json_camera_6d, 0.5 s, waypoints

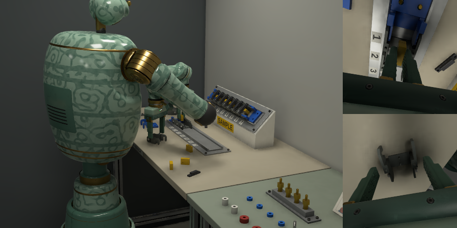R -65 81 2184, 0 96 28, -55 23 -81, 76. L 46 8 2371, -1 96 28, 93 -9 36, 11. Base. Camera 727, 0 -96 -28
{"right": {"position": [-0.065, 0.081, 2.184], "rotation": [0.838, 0.152, -0.523, -0.545, 0.230, -0.806], "gripper": 0.076}, "left": {"position": [0.046, 0.008, 2.371], "rotation": [-0.375, -0.267, 0.888, 0.927, -0.094, 0.363], "gripper": 0.011}, "base": [0.000, 0.000, 0.000]}

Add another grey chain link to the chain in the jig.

{"right": {"position": [-0.065, 0.100, 2.189], "rotation": [0.833, 0.153, -0.532, -0.553, 0.244, -0.797], "gripper": 0.036}, "left": {"position": [0.047, 0.027, 2.377], "rotation": [-0.374, -0.268, 0.888, 0.927, -0.097, 0.361], "gripper": 0.000}, "base": [0.000, 0.000, 0.000]}
